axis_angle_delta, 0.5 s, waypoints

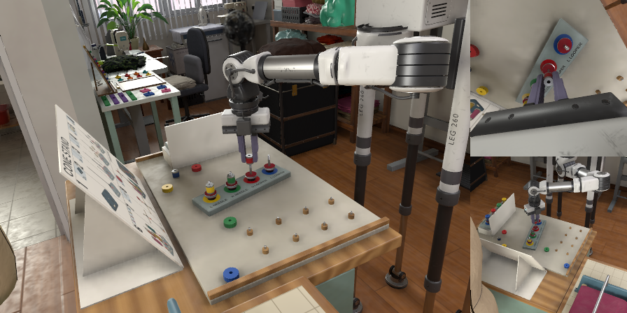R 628 -60 93, 0 0 -100, -78 63 0, 17. Base. Camera 1040 666 501, -41 -80 -44, -86 50 -10

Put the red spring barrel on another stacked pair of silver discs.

position: 0.0 0.0 -1.0; rotation: -0.52 -0.75 -0.40 0.1; gripper: 0.0
base: 0.0 0.0 0.0
